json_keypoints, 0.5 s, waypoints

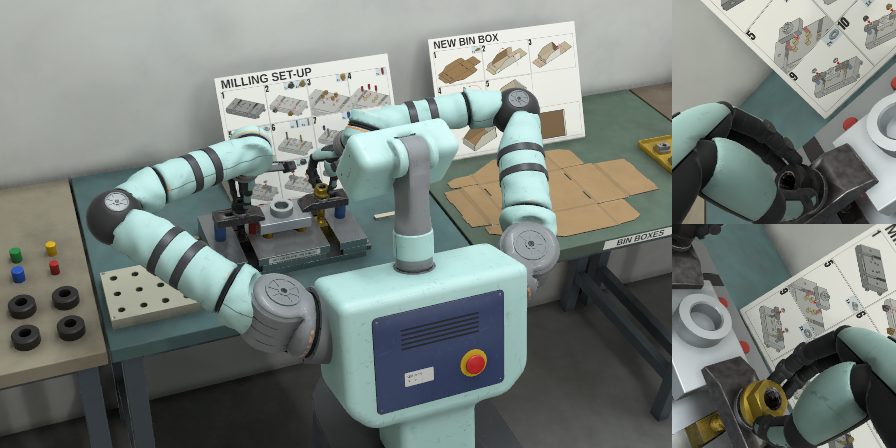R 542 -2 136, 0 0 -100, 91 42 0, 23, tips 12 21 104, 20 57 105, 5 57 105. L 542 173 136, 0 0 -100, -100 -8 0, 21, tips 15 -22 104, 20 -53 105, 5 -58 105. Base. Camera -824 523 1135, 74 -30 -60, -35 -94 4
{"right": {"points": [542.3, -2.9, 255.9, 522.9, -11.3, 135.9, 561.6, 6.5, 136.0], "thumb": [11.7, 21.5, 104.3], "index": [20.0, 56.6, 105.2], "middle": [5.5, 56.8, 105.1]}, "left": {"points": [542.7, 172.6, 255.8, 521.7, 171.0, 135.9, 562.7, 174.1, 135.7], "thumb": [14.7, -21.8, 104.1], "index": [19.9, -53.1, 104.7], "middle": [5.0, -58.0, 105.0]}, "base": [0.0, 0.0, 0.000]}

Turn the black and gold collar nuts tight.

{"right": {"points": [542.9, -1.4, 255.5, 532.0, 6.8, 135.4, 554.0, -9.9, 135.5], "thumb": [14.2, 32.8, 101.3], "index": [19.0, 50.4, 103.6], "middle": [5.4, 48.5, 102.1]}, "left": {"points": [542.5, 173.8, 254.2, 534.9, 184.5, 134.2, 549.1, 162.6, 134.2], "thumb": [12.2, -33.7, 101.1], "index": [19.6, -48.3, 103.1], "middle": [5.0, -49.8, 102.3]}, "base": [0.1, 0.1, 0.000]}
